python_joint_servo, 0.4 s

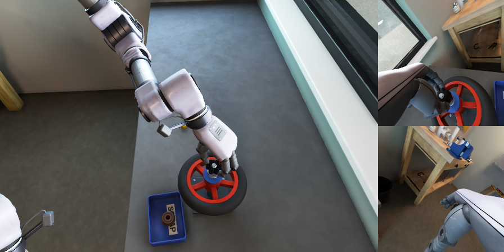R joints 52 -21 8 138 31 -137, 619 68 81, 0 0 -100, 100 0 0, 96, tips 15 -12 123, 26 105 124, 5 106 125, -16 106 122, -40 102 103. L joints 6 28 89 6 -65 39, 503 511 176, 0 0 -100, -81 -58 0, 29, tips 14 -24 124, 22 -69 125, 5 -68 125, -12 -43 56, -28 -40 51. Torso joints 644. Base. Camera 789 349 735, -60 20 -77, 34 94 -1
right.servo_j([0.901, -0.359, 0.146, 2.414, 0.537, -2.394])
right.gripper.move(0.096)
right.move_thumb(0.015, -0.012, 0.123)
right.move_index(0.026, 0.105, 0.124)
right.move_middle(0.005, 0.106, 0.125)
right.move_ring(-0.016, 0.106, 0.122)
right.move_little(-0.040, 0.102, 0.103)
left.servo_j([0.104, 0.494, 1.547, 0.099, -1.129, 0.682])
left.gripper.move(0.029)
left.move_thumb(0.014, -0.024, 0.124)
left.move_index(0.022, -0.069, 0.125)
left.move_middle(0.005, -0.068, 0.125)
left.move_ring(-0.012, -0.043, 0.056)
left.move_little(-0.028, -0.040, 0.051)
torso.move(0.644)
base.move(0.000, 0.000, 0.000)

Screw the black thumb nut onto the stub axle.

right.servo_j([0.908, -0.359, 0.133, 2.408, 0.533, -2.385])
left.servo_j([0.077, 0.683, 1.529, 0.736, -0.974, -0.087])
left.gripper.move(0.015)
left.move_thumb(0.017, -0.052, 0.115)
left.move_index(0.021, -0.053, 0.121)
left.move_middle(0.005, -0.055, 0.120)
left.move_little(-0.027, -0.039, 0.051)
